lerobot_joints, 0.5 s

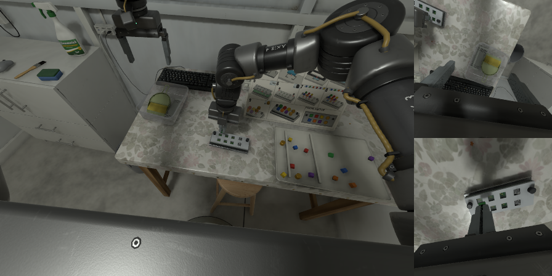R joints 101 -2 -117 86 -63 13 9, 520 -17 81, -1 0 -100, -19 -98 0, 3. L joints 129 18 -127 80 -75 40 145, 588 235 325, 0 0 -100, 0 100 0, 110. Torso joints 668. Base. Camera 121 8 602, 56 5 -83, 10 -100 0
{"right_j1.pos": 100.9, "right_j2.pos": -1.6, "right_j3.pos": -117.3, "right_j4.pos": 85.9, "right_j5.pos": -63.2, "right_j6.pos": 13.1, "right_j7.pos": 9.0, "right_grip.pos": 2, "left_j1.pos": 128.9, "left_j2.pos": 18.2, "left_j3.pos": -126.6, "left_j4.pos": 80.1, "left_j5.pos": -75.0, "left_j6.pos": 39.8, "left_j7.pos": 145.1, "left_grip.pos": 100, "t1.pos": 668.2, "forward.pos": 0.0, "left.pos": 0.0, "turn_left.pos": 0.0}

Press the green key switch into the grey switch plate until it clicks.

{"right_j1.pos": 99.5, "right_j2.pos": -2.8, "right_j3.pos": -118.2, "right_j4.pos": 84.4, "right_j5.pos": -62.2, "right_j6.pos": 11.9, "right_j7.pos": 7.6, "right_grip.pos": 0, "left_j1.pos": 128.8, "left_j2.pos": 18.2, "left_j3.pos": -126.6, "left_j4.pos": 80.0, "left_j5.pos": -74.9, "left_j6.pos": 39.8, "left_j7.pos": 145.1, "left_grip.pos": 100, "t1.pos": 668.2, "forward.pos": 0.0, "left.pos": 0.0, "turn_left.pos": 0.0}
